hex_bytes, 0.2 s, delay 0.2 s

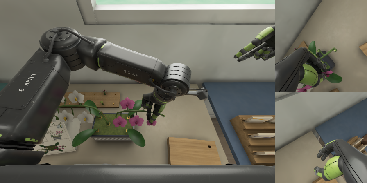R 364 250 336, -55 83 -1, 74 50 44, 25, tips 15 27 124, 23 67 125, 6 67 125, -10 40 66, -21 39 60. L 55 425 174, -24 83 -50, 7 -50 -86, 0, tips 12 -34 125, 24 -46 124, 5 -47 123, -10 -42 56, -22 -42 51. Base. Head 0 54. Camera 684, 0 81 58, 100 0 0

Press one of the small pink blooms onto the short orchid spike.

8017FC801800800800BE18008008008008008008008008008008008008008008007D98127D57EF824815FFF7F9821817800800800800800800800800800800800800800800800800800
